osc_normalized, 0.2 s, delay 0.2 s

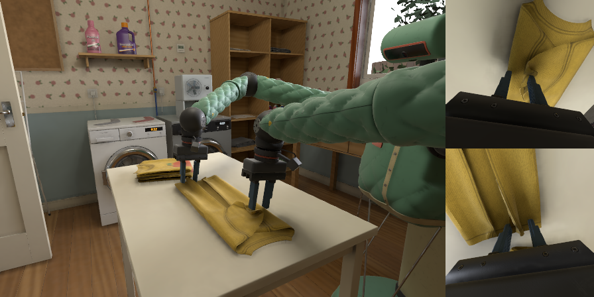R 828 -63 27, 11 5 -99, 91 40 12, 35. L 628 172 34, 15 6 -99, 90 40 16, 35. Camera 767 789 343, -7 -97 -24, -100 7 -2

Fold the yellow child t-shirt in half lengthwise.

[-0.042, -0.023, 0.002, -0.057, 0.126, 0.001, 0.36, -0.068, -0.019, -0.004, -0.046, 0.095, 0.001, 0.37]
